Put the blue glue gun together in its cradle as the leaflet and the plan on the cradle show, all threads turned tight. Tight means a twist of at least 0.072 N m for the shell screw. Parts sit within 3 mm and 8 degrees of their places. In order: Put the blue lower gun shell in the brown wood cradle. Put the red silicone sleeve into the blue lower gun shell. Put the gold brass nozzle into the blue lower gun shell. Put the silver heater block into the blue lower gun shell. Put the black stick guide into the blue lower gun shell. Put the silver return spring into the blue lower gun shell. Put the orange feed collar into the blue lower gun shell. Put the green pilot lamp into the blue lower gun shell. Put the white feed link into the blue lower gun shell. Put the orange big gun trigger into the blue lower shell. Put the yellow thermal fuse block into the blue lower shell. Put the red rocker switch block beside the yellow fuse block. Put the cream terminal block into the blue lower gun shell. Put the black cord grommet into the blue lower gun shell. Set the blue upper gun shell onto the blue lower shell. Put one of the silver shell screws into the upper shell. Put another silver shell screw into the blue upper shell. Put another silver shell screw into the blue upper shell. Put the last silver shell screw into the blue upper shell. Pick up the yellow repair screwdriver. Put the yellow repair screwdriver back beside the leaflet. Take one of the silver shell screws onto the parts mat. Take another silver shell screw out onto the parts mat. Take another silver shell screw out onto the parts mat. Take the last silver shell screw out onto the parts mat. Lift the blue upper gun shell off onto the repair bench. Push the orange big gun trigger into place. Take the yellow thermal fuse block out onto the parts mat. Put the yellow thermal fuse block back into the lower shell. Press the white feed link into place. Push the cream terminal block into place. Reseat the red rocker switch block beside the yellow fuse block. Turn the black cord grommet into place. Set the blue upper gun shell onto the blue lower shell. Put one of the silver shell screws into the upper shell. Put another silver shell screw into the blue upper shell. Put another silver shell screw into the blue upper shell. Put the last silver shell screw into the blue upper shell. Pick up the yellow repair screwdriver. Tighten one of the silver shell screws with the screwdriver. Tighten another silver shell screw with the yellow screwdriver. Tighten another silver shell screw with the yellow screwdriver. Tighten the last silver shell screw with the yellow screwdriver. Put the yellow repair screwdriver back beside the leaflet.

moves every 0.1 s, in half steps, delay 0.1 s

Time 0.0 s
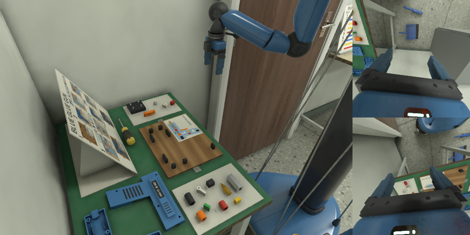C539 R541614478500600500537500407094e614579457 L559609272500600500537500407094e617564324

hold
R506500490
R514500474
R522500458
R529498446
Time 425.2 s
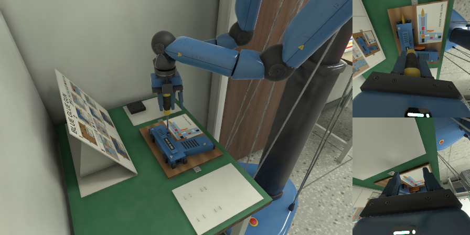C539 R497654458510587451598500520060e566576478 L492620412500600500599500517030e568566390

L500506500500614500500
L500506500500616500500
L500506500500616500500
L500506500500618500500
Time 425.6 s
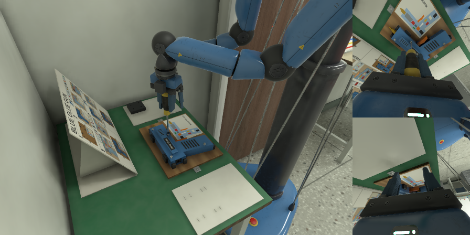C539 R497654458510587451598500520060e566576478 L492620412500600500582500442030e568567390

L500506500500618500500
L500506500500618500500
L500506500500618500500
L500506500500616500500
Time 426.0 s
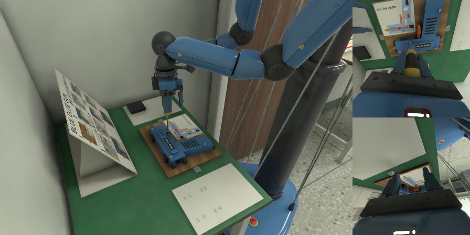C539 R497654458510587451598500520060e566576478 L492620412500600500506500400030e568566390

L500506500500616500500
L500506500500618500500
L500506500500618500500
L500506500502618500500
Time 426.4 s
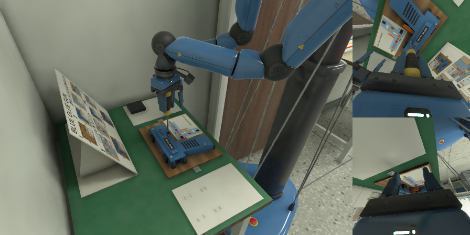C539 R497654458510587451598500520060e566576478 L492620412500600500427500432030e568566390

L500506498502618500500
L500506500500618500500
L502506500500618502500
L502506500500618502500
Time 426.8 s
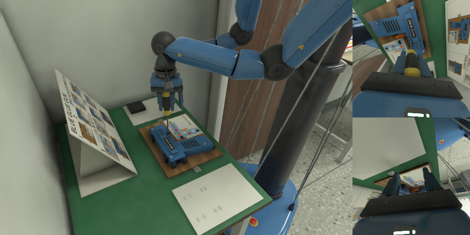C539 R497654458510587451598500520060e566576478 L492620412500600500401500514030e568566390

L500506500500616500500
L500506500500616500500
L500506500500618500500
L500506500500610500500
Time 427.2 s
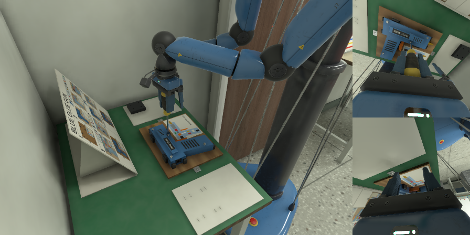C539 R497654458510587451598500520060e566576478 L492620412500600500448500585030e568567390

L500506498500568500500
L500506498500526500500
hold
hold
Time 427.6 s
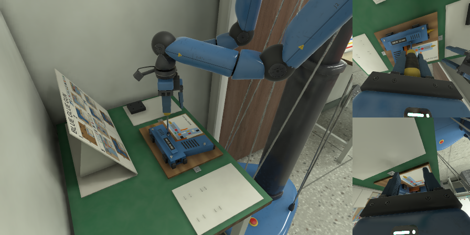C539 R497654458510587451598500520060e566576478 L492621412500600500498500600030e568566390

L502498500
L502492500500492500500
L500490500500450500500
L500494500500406500500
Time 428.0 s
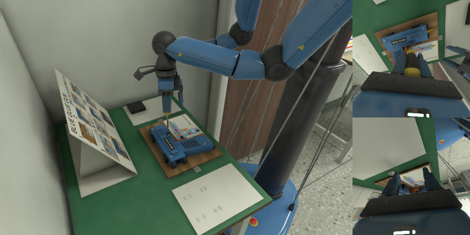C539 R497654458510587451598500520060e566576478 L492620412500600500496500600030e569567390

L500498500500388500500
L500500500500386500500
L500500500500386500500
L500498500500384500500
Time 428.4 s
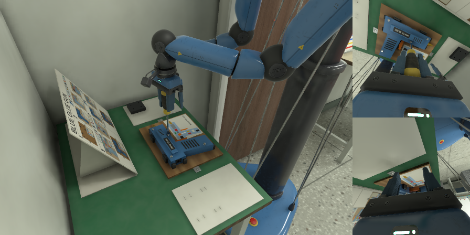C539 R497654458510587451598500520060e566576478 L492619412500600500426500567030e568567390

L500498500500384500500
L502500500500386500500
L502500500500386500500
L500498500500384500500
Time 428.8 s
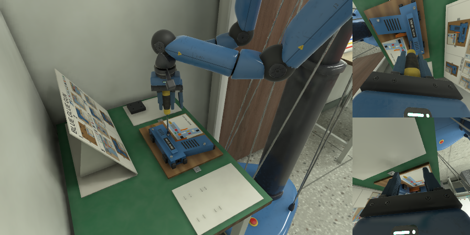C539 R497654458510587451598500520060e566576478 L492619412500600500401500485030e568567390

L500498500500384500500
L500500500500384500500
L500500500500384500500
L500498500500384500500
